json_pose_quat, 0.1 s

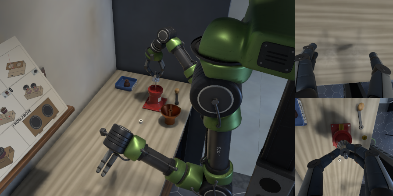R 551 -300 199, -9 -3 -100, -95 -29 9, 13, tips 0 -16 144, 12 14 146, -12 15 146. L 419 243 150, 38 3 -93, 9 -100 1, 126, tips 0 75 145, 12 -74 147, -12 -74 147. Base. Camera -71 783 976, 42 -68 -60, -85 -53 1
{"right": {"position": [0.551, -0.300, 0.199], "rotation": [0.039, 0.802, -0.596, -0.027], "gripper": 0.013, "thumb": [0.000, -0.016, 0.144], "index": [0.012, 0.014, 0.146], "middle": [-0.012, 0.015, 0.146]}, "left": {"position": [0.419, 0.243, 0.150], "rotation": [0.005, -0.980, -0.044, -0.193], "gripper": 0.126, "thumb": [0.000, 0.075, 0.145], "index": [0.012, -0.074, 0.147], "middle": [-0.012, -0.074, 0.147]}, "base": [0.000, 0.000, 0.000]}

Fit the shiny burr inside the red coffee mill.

{"right": {"position": [0.552, -0.300, 0.162], "rotation": [0.038, 0.802, -0.596, -0.026], "gripper": 0.000, "thumb": [0.000, -0.003, 0.139], "index": [0.012, 0.002, 0.141], "middle": [-0.012, 0.001, 0.140]}}
